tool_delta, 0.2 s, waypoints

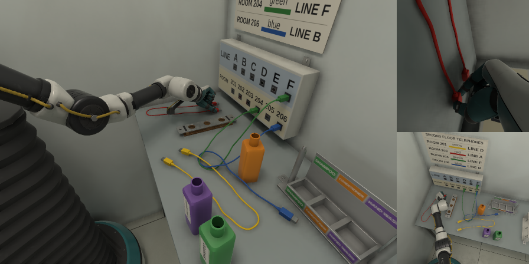R 59 426 737, 72 69 9, -12 0 99, 3, tips 15 33 124, 16 57 125, 6 44 70, -10 40 62, -21 40 56. Base. Camera 442, -1 60 80, 100 2 0

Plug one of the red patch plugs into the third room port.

R500500500500500500497t504530486i506470485m500500498r500500498l500500499 B500500500
